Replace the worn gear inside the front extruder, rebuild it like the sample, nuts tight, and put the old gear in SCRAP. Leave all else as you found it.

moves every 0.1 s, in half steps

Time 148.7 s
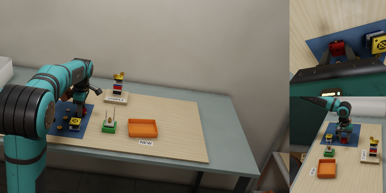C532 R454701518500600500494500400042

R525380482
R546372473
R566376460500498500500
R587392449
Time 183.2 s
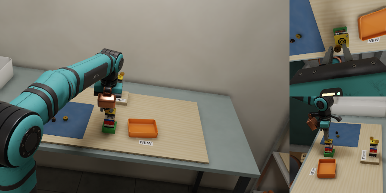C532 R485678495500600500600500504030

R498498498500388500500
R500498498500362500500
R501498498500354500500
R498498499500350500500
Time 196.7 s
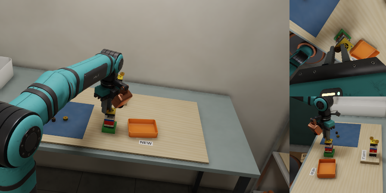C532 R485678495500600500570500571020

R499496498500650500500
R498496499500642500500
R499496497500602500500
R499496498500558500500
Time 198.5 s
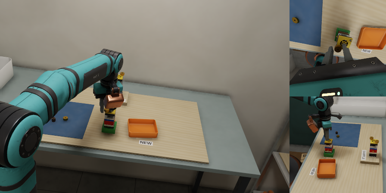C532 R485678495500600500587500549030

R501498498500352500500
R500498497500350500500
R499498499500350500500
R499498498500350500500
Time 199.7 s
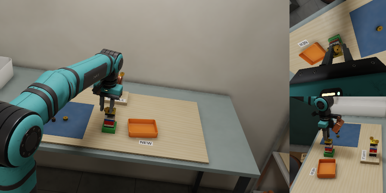C532 R485678495500600500401500512030

R500496498500350500500
R500498498500350500500
R498498498500352500500
R499498497500352500500
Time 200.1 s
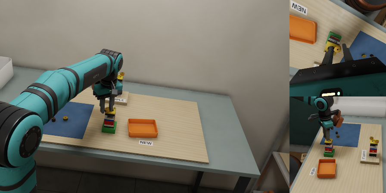C532 R485678495500600500424500434030

R498498499500352500500
R500498500499350501500
R500498500498350501500
R499498498498350501500
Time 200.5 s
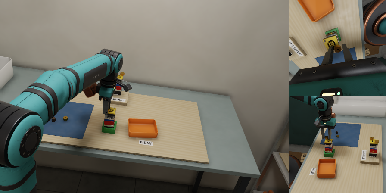C532 R485678495500600500488500401030

R500498498500350500500
R500498498500356500500
R501498498500382500500
R499498497500414500500
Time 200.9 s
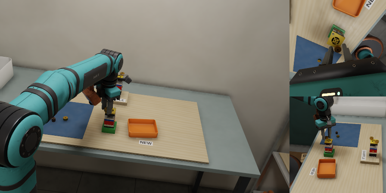C532 R485678495500600500567500426030

R500498497500450500500
hold
hold
R499498498500498500470
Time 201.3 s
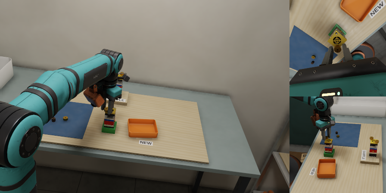C532 R485678495500600500578500438029

hold
hold
hold
R499498498500504500500
R499498498500518500500
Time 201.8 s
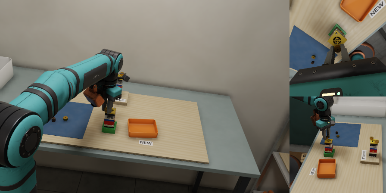C532 R485678495500600500578500437020

R499498498500538500500
R499498498500574500500
R499498499500610500500
R499498499500634500500
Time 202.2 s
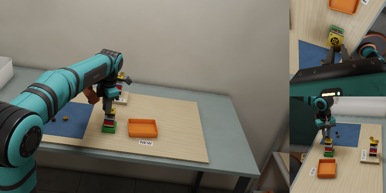C532 R485678495500600500545500411020

R498498499500646500500
R499498497500648500500
R500498498502650500500
R500498498502650500500
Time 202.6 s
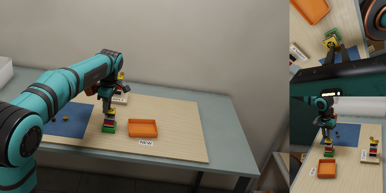C532 R485679495500600500464500407020

R499498498500650500500
R499498498500648500500
R499498498500648500500
R498498499501650498500
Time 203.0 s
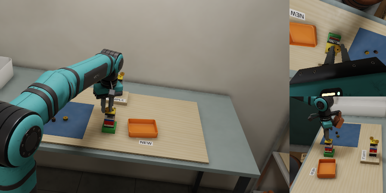C532 R485679495500600500407500463020

R498498499500650500500
R499496498500650500500
R500496498500650500500
R500496498500650500500
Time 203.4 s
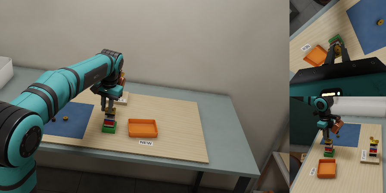C532 R485679495500600500406500535020

R499496498500650500500
R499496498500648500500
R499496499499648499500
R498496499500648500500
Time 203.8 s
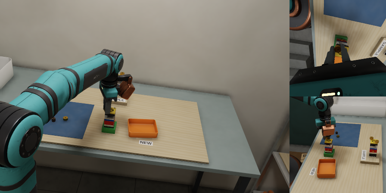C532 R485679495500600500473500596020

R499496497500650500500
R498496498500650500500
R500496498500650500500
R499496498500650500500
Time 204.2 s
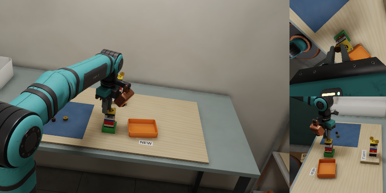C532 R485679495500600500554500584020

R499496498500650500500
R499496498500650500500
R498496499500642500500
R498496499500602500500
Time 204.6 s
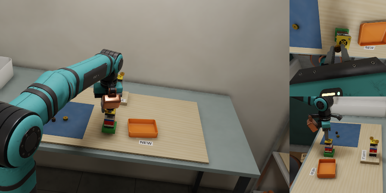C532 R485679495500600500598500518020

R499496498500558500500
hold
R500496498
hold
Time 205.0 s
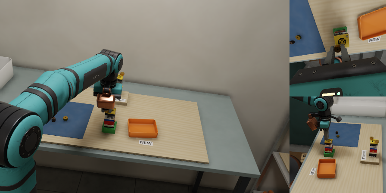C532 R485679495500600500600500502020

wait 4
R500494498
hold
hold
R498494498500500500510
hold
hold
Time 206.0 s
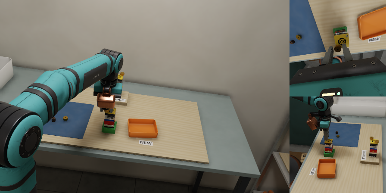C532 R485678495500600500600500502030

hold
R500498500500474500500
R500498500500430500500
R500498498500388500500
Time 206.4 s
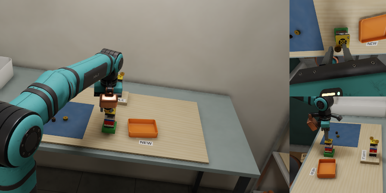C532 R485678495500600500598500522030

R500498498500362500500
R499498497500354500500
R499498497500350500500
R498498499500350500500
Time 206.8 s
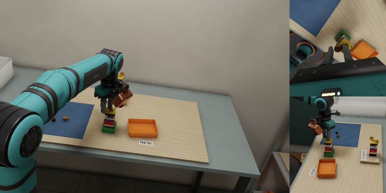C532 R485678495500600500551500586030

R499498498500350500500
R499498498500352500500
R500498498502352500500
R500498498502350500500
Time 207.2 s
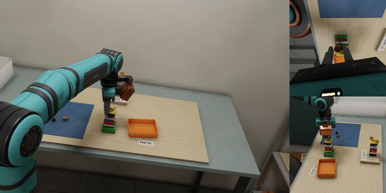C532 R485678495500600500471500596030

R500498498502350500500
R501498498500350500500
R500498497500352500500
R499498499500350500500
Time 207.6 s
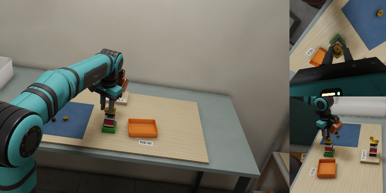C532 R485678495500600500414500552030

R499498498500350500500
R499498498500350500500
R500498498500352500500
R500498498500352500500
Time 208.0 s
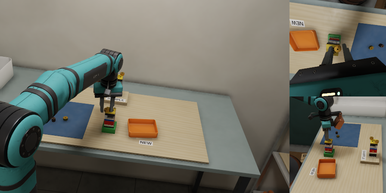C532 R485678495500600500408500461030

R499498498500350500500
R499498497499350502500
R498496499499350502500
R500496500500352500500
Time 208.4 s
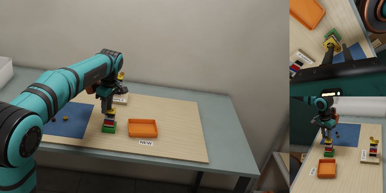C532 R485678495500600500467500405030

R500498500500352500500
R500498498500350500500
R500498498500350500500
R500498498500366500500
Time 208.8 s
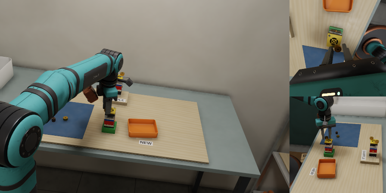C532 R485678495500600500548500412030

R499498497500396500500
R499498497500432500500
hold
hold
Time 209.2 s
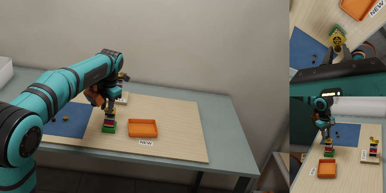C532 R485678495500600500578500437030

hold
R499498498500500500470
hold
hold
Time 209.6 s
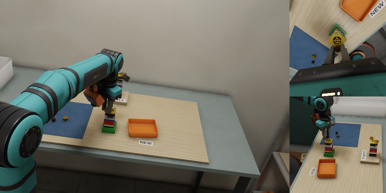C532 R485678495500600500578500438020

hold
R499498498500508500500
R499498498500524500500
R499498498500556500500
R499498498500594500500
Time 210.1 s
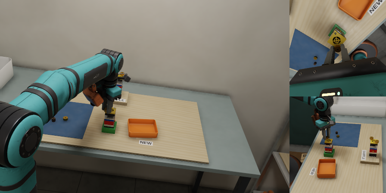C532 R485678495500600500571500429020

R499498499500624500500
R498498499500642500500
R498498499500648500500
R499498498500648500500
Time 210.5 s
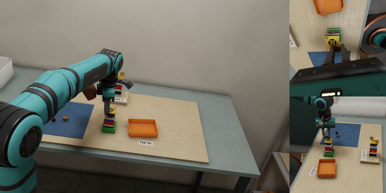C532 R485678495500600500516500401020

R500498498500648500500
R500498498500648500500
R499498498500650500500
R499498498500650500500
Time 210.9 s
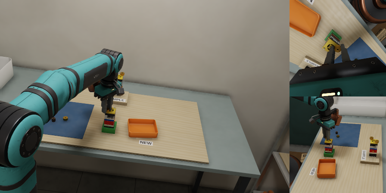C532 R485678495500600500430500429020

R499498499500650500500
R498498499500650500500
R499498497500650500500
R498498498502650500500
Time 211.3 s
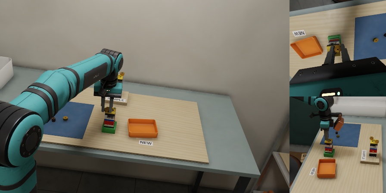C532 R485678495500600499400500505020

R500498498502650500500
R499498498500650500500
R500498500500650500500
R499498498500650500500
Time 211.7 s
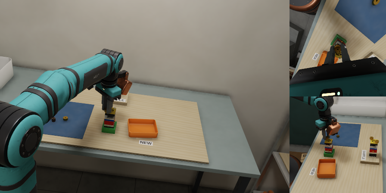C532 R485678495500600500436500577020

R498498499500650500500
R498498499500650500500
R501496498500650500500
R500496498500650500500
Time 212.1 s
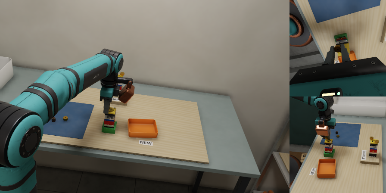C532 R485678495500600500514500599020

R500496498500650500500
R499496498500650500500
R499498498500650500500
R499498499500650500500
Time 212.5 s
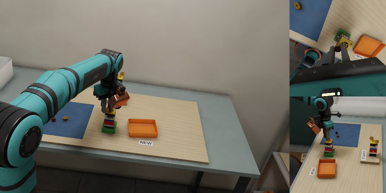C532 R485678495500600500583500556020

R499498497500626500500
R499498497500582500500
hold
hold
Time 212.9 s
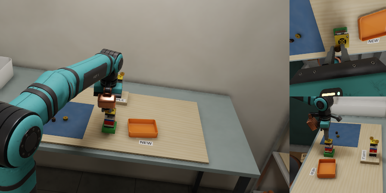C532 R485678495500600500600500506020

hold
hold
hold
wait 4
R498498498500502500510
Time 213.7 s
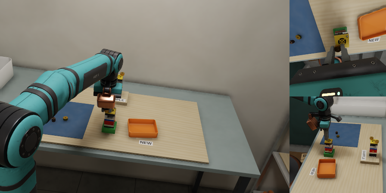C532 R485678495500600500600500503020

hold
hold
hold
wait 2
R500476498500498500500
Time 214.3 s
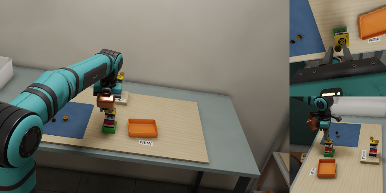C532 R485678495500600500600500502030

R496456500500492500500
R482444504500470500500
R466448507500442500500
R449468511500416500500
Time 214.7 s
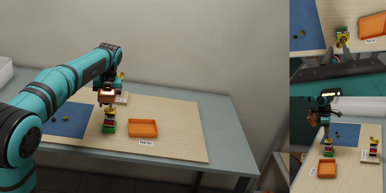C532 R483671495500600500599500515030

R441486513500398500500
R436504513500388500500
R433514513500386500500
R432522513499384502500
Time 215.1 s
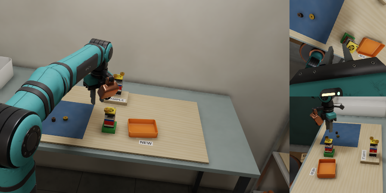C532 R473671498500600500573500568030

R434526512500384500500
R434530513500384500500
R434532513501384502500
R433536513501386502500
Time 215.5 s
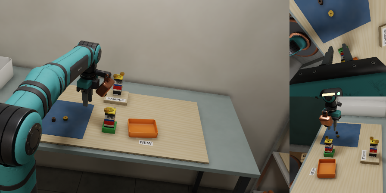C532 R462675500501600500517500598030

R433540514500384502500
R434544515500386500500
R435548515500384500500
R434552514500384500500
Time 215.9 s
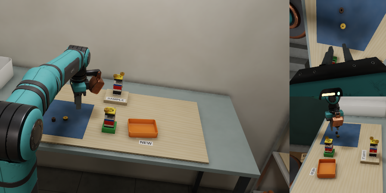C532 R451683503501600499454501589030

R435556512501386503500
R440558510502396501500
R449558511501412501500
R465554506501438502500
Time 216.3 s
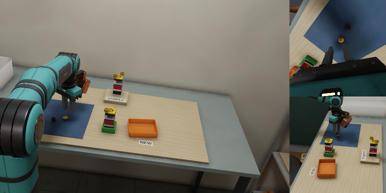C532 R442692505501600500412501548030

R480544504501462502500
R491528499
R497512499500494500500
hold
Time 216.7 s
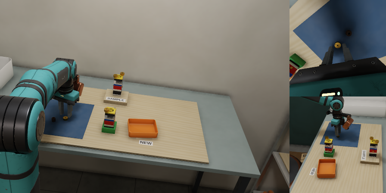C532 R439698506500600500405500532030

R499498498500500500500
hold
hold
R501512497
R501528496
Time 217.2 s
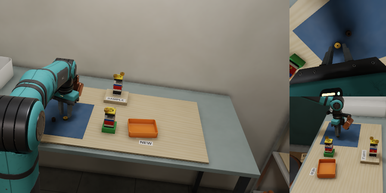C532 R439699506500600500405500532030

R501534496
R499530496
R499516498
hold
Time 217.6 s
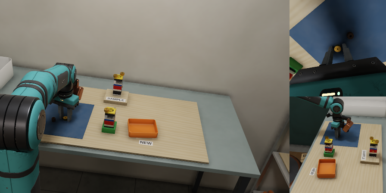C532 R439704505500600500405500532030

hold
R501498497500500500470
hold
hold
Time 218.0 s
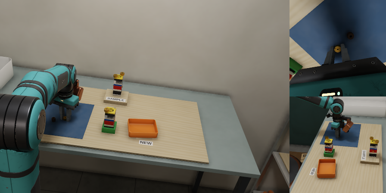C532 R439704505500600500405500532020

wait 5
R502498499
hold
hold
R503474497500498500500
R508450497500490500500
R524418496500466500500
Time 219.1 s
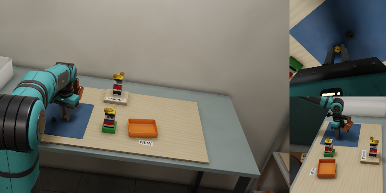C532 R439702505500600500405500531020

R541402495500440500500
R560400494500412500500
R572408493500396500500
R580422494500386500500
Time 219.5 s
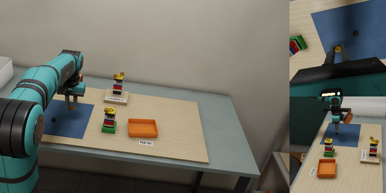C532 R447687505500600500400500490020

R581434494500382500500
R581442492500380500500
R580448492500380500500
R580454491500380500500
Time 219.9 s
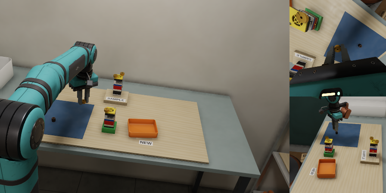C532 R460677504500600500427500431020

R582460492500380500500
R582464493500380500500
R582470494500380500500
R580474494501380497500
